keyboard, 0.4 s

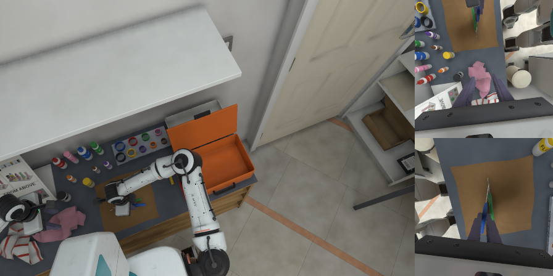R -338 1226 216, 0 100 0, -9 0 100, 13. L -581 1063 135, 0 100 0, 37 0 -93, 50. Base. Camera 1281, 0 91 40, 100 1 0

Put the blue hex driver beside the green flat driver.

R> a18 f13 s6 q13 x4
